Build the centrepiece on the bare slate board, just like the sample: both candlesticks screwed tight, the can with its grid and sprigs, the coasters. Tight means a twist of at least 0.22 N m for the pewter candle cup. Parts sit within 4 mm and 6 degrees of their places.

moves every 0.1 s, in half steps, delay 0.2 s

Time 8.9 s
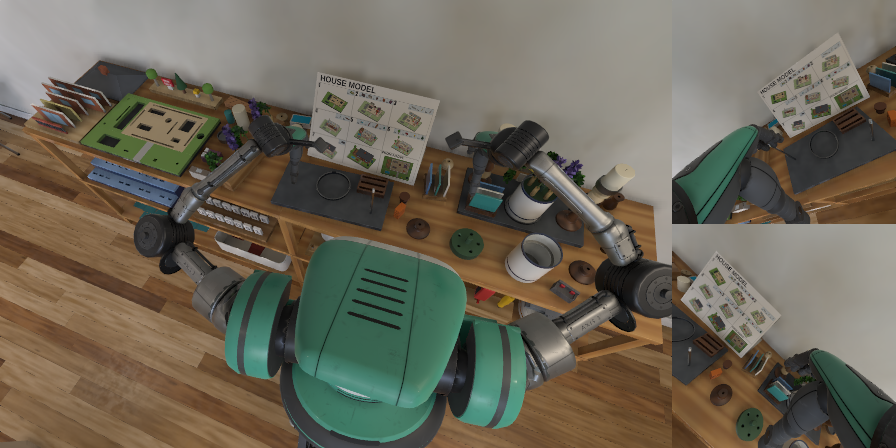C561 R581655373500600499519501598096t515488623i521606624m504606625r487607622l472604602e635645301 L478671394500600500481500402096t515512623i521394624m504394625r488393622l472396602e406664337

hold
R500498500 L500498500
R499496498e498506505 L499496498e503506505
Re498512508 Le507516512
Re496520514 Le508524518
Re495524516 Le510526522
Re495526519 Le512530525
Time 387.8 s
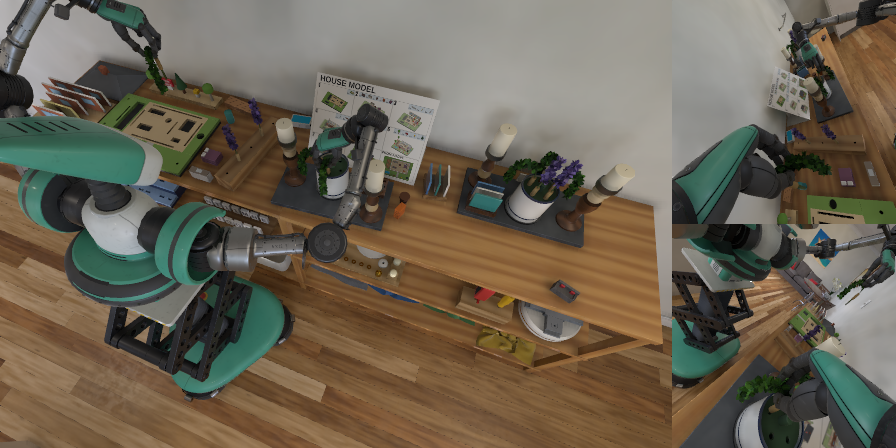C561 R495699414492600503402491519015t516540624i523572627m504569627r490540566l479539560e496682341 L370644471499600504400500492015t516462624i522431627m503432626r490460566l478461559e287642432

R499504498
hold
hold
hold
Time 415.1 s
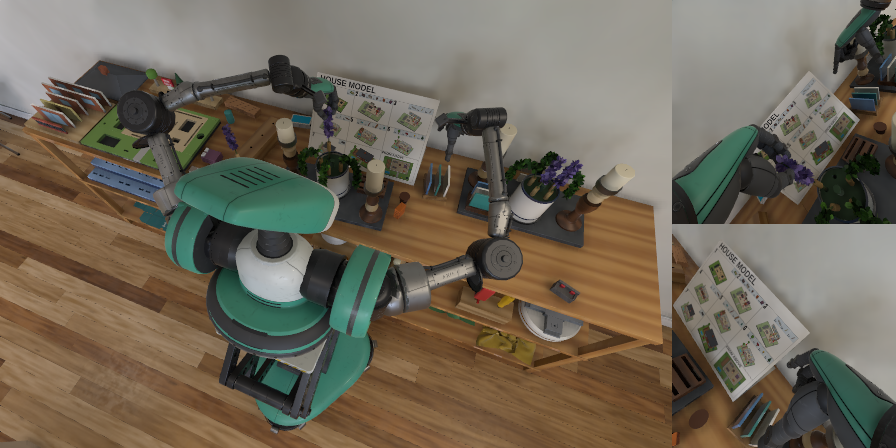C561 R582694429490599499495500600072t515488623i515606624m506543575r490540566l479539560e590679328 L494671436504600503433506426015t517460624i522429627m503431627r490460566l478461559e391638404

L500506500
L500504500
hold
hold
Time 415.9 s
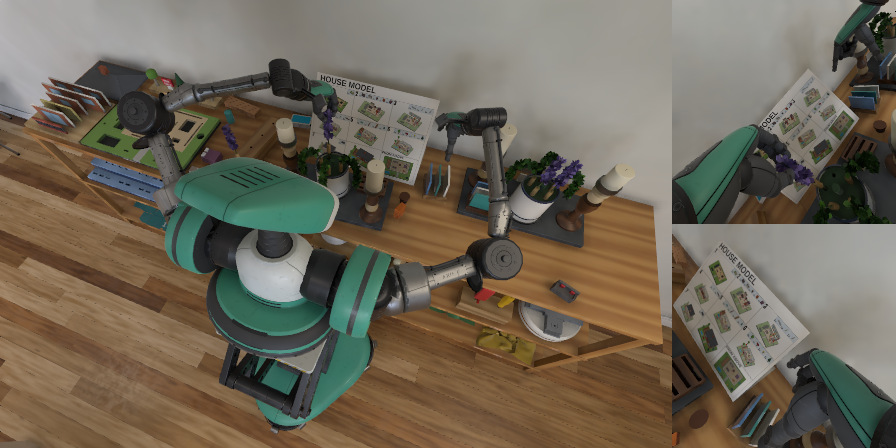C561 R582694429490599499495500600072t515488623i515606624m506543575r490540566l479539560e590679328 L494673436505600503433506426015t517460624i522429627m503431627r490460566l478461559e391639405

L495536496e488512502
L495528496e489508501
L498518497
L500506500
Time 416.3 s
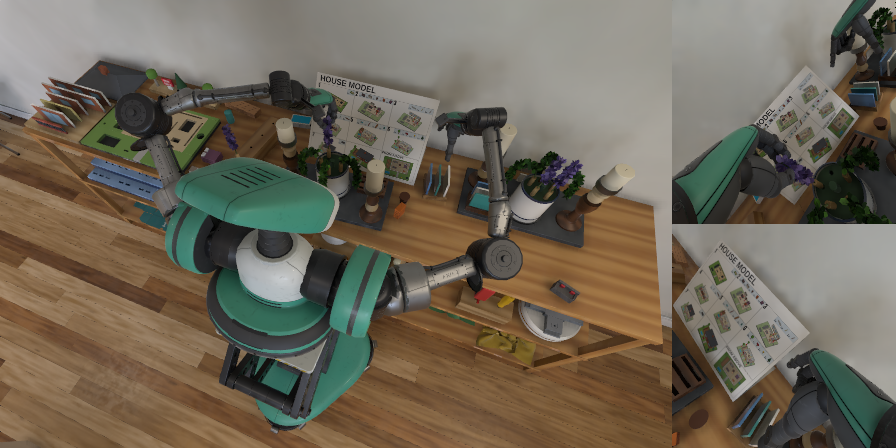C561 R582694429490599499495500600072t515488623i515606624m506543575r490540566l479539560e590679328 L493680436506600505433508426015t517460624i522429627m503431627r490460566l478461559e389640404

L500502500
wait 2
Lt500502499i500496500m500498499
Lt501502499
Li499496500
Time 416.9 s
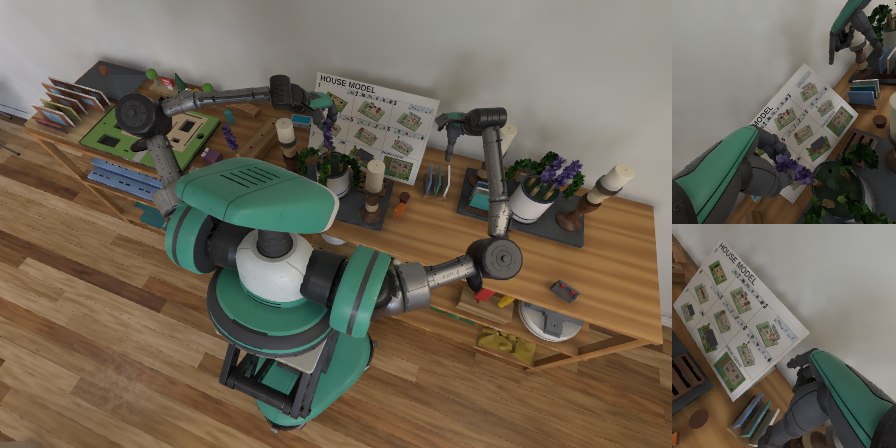C561 R582694429490599499495500600072t515488623i515606624m506543575r490540566l479539560e590679328 L493682436506600505433508426015t517460624i522429627m503431627r490460566l478461559e388641405

Lt501504500i500496500m500496500
Lt499506501m500496501
Lt498506501i500497500m500496501
Lt497506501m501497500
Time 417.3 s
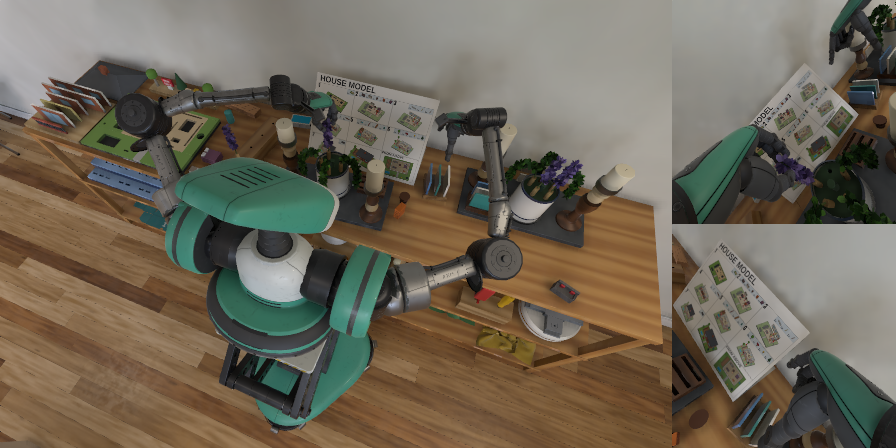C561 R582694429490599499495500600072t515488623i515606624m506543575r490540566l479539560e590679328 L493682436506600505433508426021t517462623i522424627m503428626r490460566l478461559e388641405

Lt497506500i499498499
Lt498505500m501498499
Lt499505500i500498499
hold
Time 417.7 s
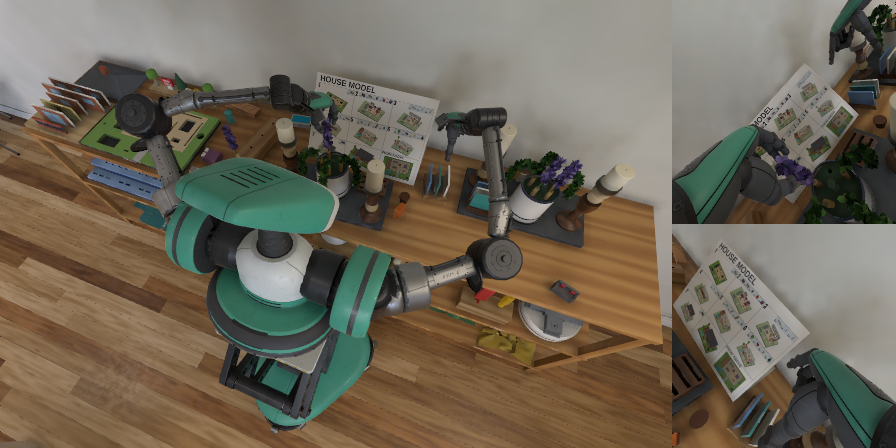C561 R582694429490599499495500600072t515488623i515606624m506543575r490540566l479539560e590679328 L493682436506600505433508426032t515470624i521421627m504424626r490460566l478461559e388641405

hold
hold
hold
L500498500t501508501i502504500m502501500
